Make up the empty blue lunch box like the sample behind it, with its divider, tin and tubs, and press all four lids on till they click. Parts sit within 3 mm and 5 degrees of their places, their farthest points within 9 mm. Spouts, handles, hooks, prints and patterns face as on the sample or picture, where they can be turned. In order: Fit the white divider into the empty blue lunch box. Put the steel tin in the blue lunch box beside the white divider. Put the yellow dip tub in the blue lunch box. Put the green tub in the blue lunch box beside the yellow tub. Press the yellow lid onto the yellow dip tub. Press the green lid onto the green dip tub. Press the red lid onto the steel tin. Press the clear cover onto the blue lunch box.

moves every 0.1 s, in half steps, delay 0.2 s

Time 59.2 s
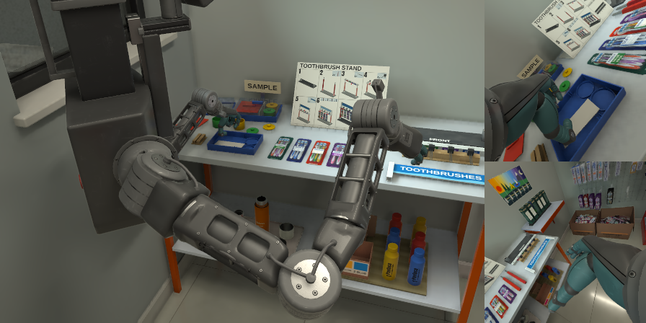C530 R580633491491564576596527488096t515488623i521606624m504606625r487607622e519641388 L473704656498600509442506419028t516483607i516423608m506456574r490460566e409694567

L492520501492480499500e493498505
L496516501496488499500e494500503
L500506500
hold
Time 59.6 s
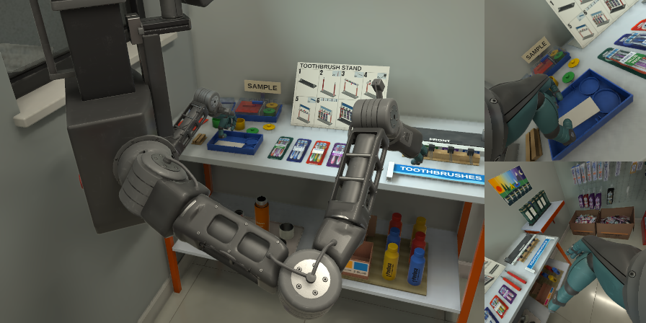C530 R580633491491564577596527488096t515488623i521606624m504606625r487607622e519641388 L471707655500600501457501410028t516483607i516423608m506456574r490460566e409694567

hold
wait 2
Lt501501502i500499503m500500502
Lt503507511i501490513m499500516
Lt500516516i501479516m499483538
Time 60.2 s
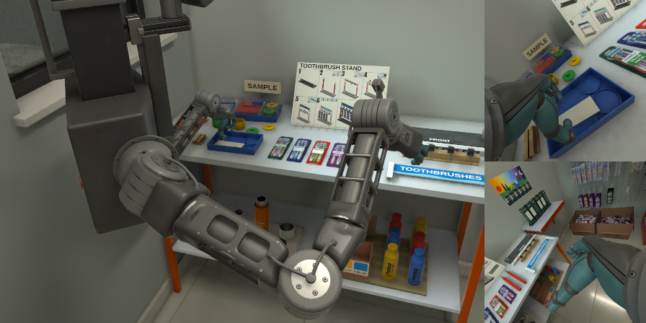C530 R580633491491564577596527488096t515488623i521606624m504606625r487607622e519641388 L471708655501600500459500409029t516483607i516423608m506456575r490460566e409694567

Lt498523513i504475511m500449546
Lt496520506i506484503m501445532
Lt499513501i505494500m501462511
Lt500505499i504500500m501483500
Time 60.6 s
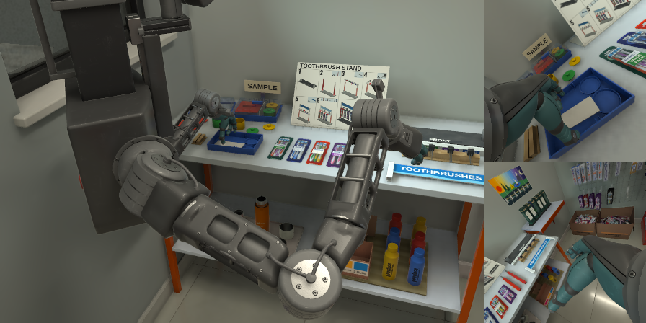C530 R580633491491564577596527488096t515488623i521606624m504606625r487607622e519641388 L471708655501600500459500409078t516504624i519396625m505424622r490460566e409694567

Lm500491499
Lt500496501i501504501m500502499
L504496499t500484501i500515501m500511500
L510492498m500512500
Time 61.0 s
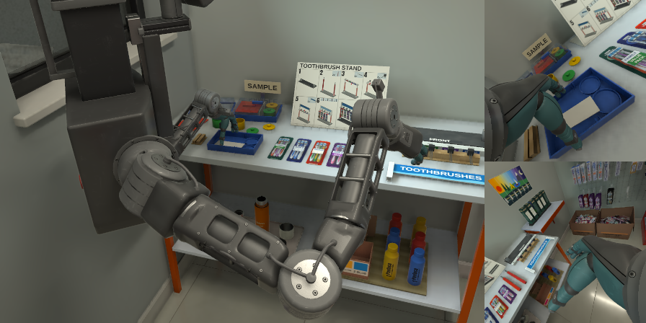C530 R580633491491564577596527488096t515488623i521606624m504606625r487607622e519641388 L471708655501600500459500409096t515511623i524395624m506396625r490460566e409694567

L510492498502500500500t500488500i500511500m500512500
Lt500489500i500510500m500512500
L500500500t500494500i500511500m500512500
Lt500495500i500504500m500505500
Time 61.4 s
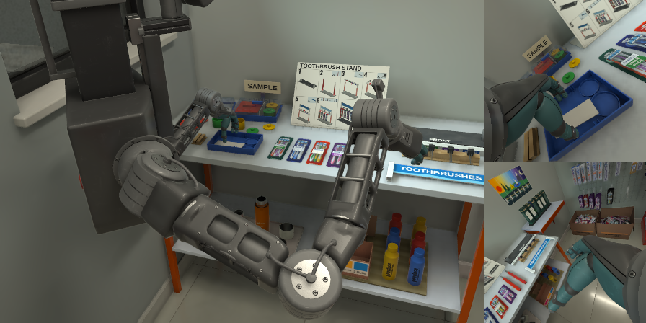C530 R580633491491564577596527488096t515488623i521606624m504606625r487607622e519641388 L473707655501600501459501409068t515495624i524411626m506412625r490460566e410694568

Lt500496500i500504500m500503500
hold
Lt500499500i500501500
L500502500t500495499i500503499m500504499r500500498
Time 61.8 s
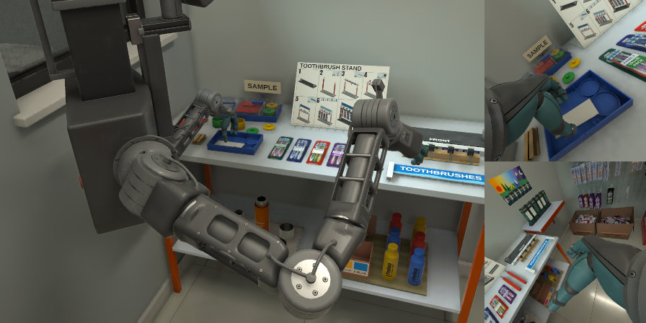C530 R580633491491564577596527488096t515488623i521606624m504606625r487607622e519641388 L473707655501600501459501409052t515487625i524420626m506420625r490460566e410694568

L500512500t500499500i500502500m500501500r500501500
L500522500t500494500i500504500m500503500r500500499
L500526498t500498500i500501500m500501500r500500501
L500526498t499500500i500499500m501500500
L500522500t500502500m500499500e490500500
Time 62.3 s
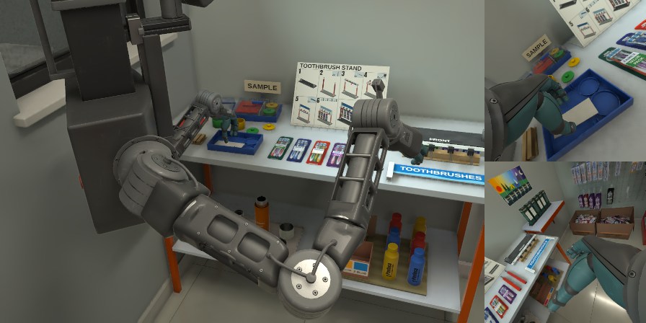C530 R580633491491564577596527488096t515488623i521606624m504606625r487607622e519641388 L473709655501600501459501409045t515484624i524423626m506423625r490460565e409694567

L500518500e485498505
L500514502e487498504
L500512502
L500508500
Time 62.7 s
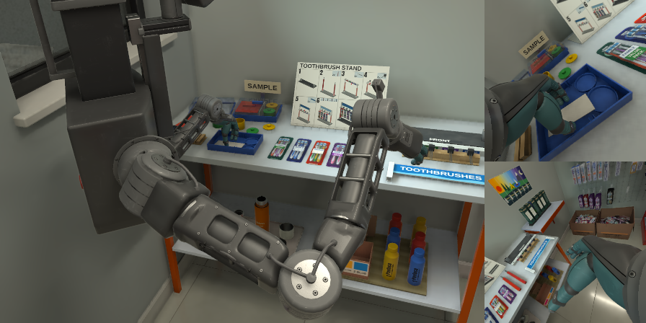C530 R580633491491564576596527488096t515488623i521606624m504606625r487607622e519641388 L473714655500600501459501409045t515483624i524423625m506423625r490460566e407694566

hold
hold
L500502500498500500500t500495500i500505500m500505500
L500502500496500503500
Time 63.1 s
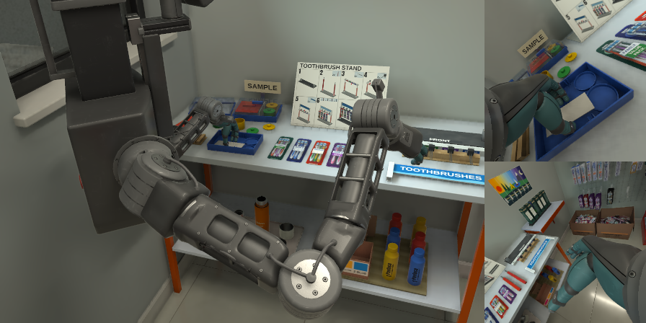C530 R580633491491564577596527488096t515488623i521606624m504606625r487607622e519641388 L473715655501600501459501409046t515484624i524423625m506423625r490460566e406694566

Lt500495500i500505500m500505500
Lt500495500i500506500m500505500
Lt500499500i500501500m501500500
Lt500494499i500503499m500501499r500500499
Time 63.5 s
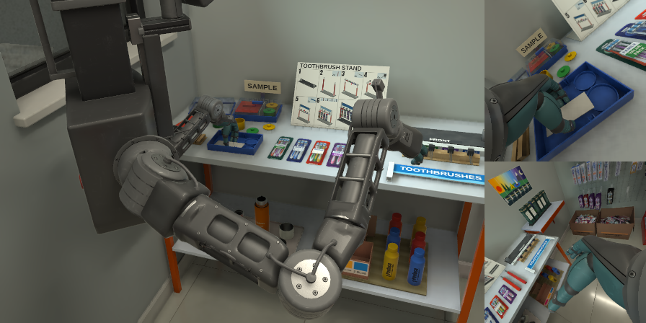C530 R580633491491564577596527488096t515488623i521606624m504606625r487607622e519641388 L473715656500600500459499409039t515481625i524427626m506427625r490460566e407694567

Lt500492499m500502499r500500497
Lt500492499i499505499m500504499
Lr500500497
L500496500r500500497
L500490500
L500484500r500499498
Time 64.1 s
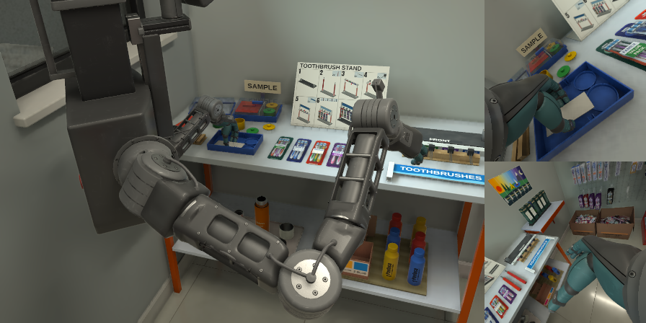C530 R580633491491564577596527488096t515488623i521606624m504606625r487607622e519641388 L473715655499600499459499409037t515480624i523428625m506428625r490460563e407694567

L500480502t500493499i500504500m500503500r500499498
L500474502t500494499i500504500m500504500
L503472504t501493498r500499498
L502474502t501494499i500504499m500504499r500499498
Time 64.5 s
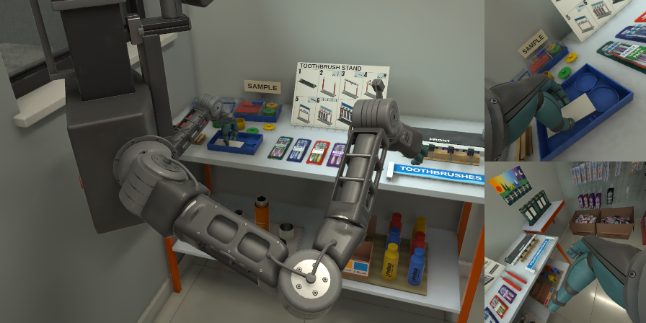C530 R580633491491564576596527488096t515488623i521606624m504606625r487607622e519641388 L473712656499600499459499409030t515475624i523431625m506430625r490459559e408693569

L500478502i500503499m500503499r500499498
L500486502t499501502i501503501m500503501r500502508
Lt499501502
Lt499499501i500503501m500503501
